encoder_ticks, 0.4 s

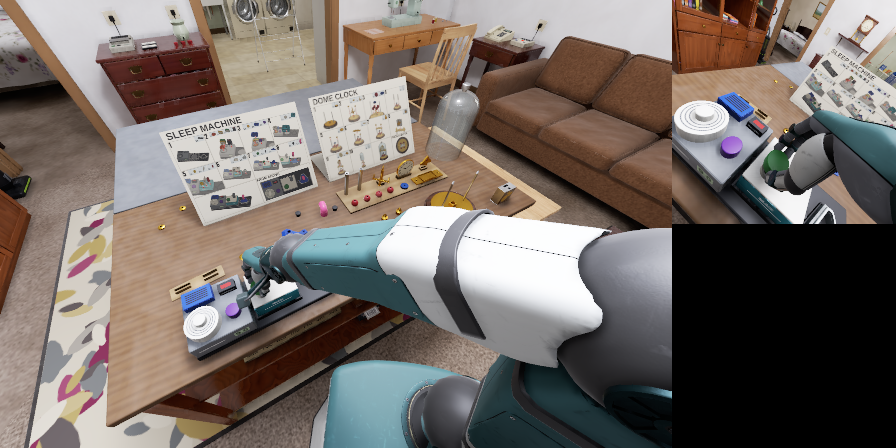R joints -59 -1 133 9 19, 269 391 117, -14 15 -98, 72 69 0, 28, tips 15 24 124, 24 67 126, 6 67 125. Torso joints 485. Base. Head 7 50. Camera 17 182 653, 64 8 -76, 12 -99 0
1381,2035,3566,2150,2261,28,15,24,124,24,67,126,6,67,125,485,0,0,2048,2125,2612

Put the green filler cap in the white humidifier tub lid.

1377,2056,3585,2092,2222,13,16,40,121,23,57,123,6,60,123,485,0,0,2048,2126,2612
